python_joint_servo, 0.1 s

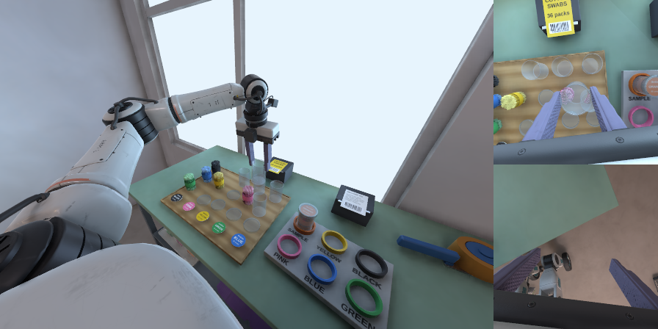R joints 151 78 -119 111 -67 114 -120, 329 -400 273, 0 0 -100, -42 -91 0, 128. L joints 111 65 -97 92 -89 93 40, 511 407 197, 20 6 -98, 22 -98 -1, 53. Torso joints 310. Base. Camera 131 66 503, 58 63 -52, 73 -68 0
right.servo_j([2.638, 1.357, -2.082, 1.944, -1.170, 1.994, -2.092])
right.gripper.move(0.128)
left.servo_j([1.933, 1.130, -1.686, 1.612, -1.551, 1.623, 0.693])
left.gripper.move(0.053)
torso.move(0.310)
base.move(0.000, 0.000, 0.000)

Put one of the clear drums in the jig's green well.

right.servo_j([2.638, 1.358, -2.082, 1.945, -1.170, 1.994, -2.092])
left.servo_j([1.919, 1.081, -1.658, 1.706, -1.520, 1.620, 0.737])
left.gripper.move(0.050)
